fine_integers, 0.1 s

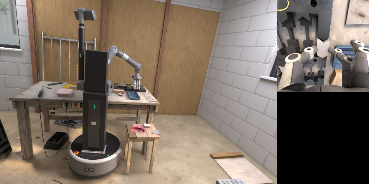R 516 -404 70, 0 0 -100, -99 -16 0, 32, tips 0 -29 175, 30 94 176, 0 26 178, -30 94 176. Base. Camera -1557 -324 600, 96 -6 -28, -3 -99 11
51631,-40368,6965,23868,-20386,40,3223,0,-2943,17535,3035,9409,17594,0,2610,17760,-3034,9448,17620,0,0,0

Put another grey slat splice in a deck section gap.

51550,-40400,6752,23975,-20478,-172,1702,0,-1753,17145,3034,9417,17587,0,788,17148,-3034,9412,17636,1,1,3
